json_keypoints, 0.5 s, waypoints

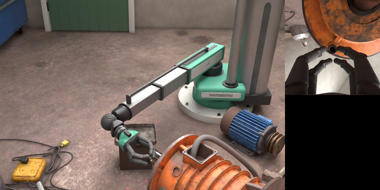R 393 897 300, -72 67 -17, -69 -67 26, 26, tips 19 -23 147, 18 19 146, -18 10 144, -18 -8 144. Camera 349 1907 1184, 6 -86 -51, -100 -6 -1
{"arm": {"points": [479.8, 816.2, 321.0, 409.3, 912.3, 294.2, 377.5, 881.2, 306.1], "thumb": [18.8, -22.7, 146.6], "index": [18.4, 19.4, 145.8], "middle": [-18.4, 10.5, 143.9], "ring": [-18.4, -8.0, 143.9]}}

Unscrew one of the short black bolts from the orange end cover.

{"arm": {"points": [481.7, 819.0, 320.3, 410.4, 913.0, 289.0, 380.6, 886.3, 308.4], "thumb": [18.8, -20.4, 146.4], "index": [18.4, 19.3, 145.8], "middle": [-18.4, 11.1, 143.9], "ring": [-18.4, -8.9, 143.9]}}
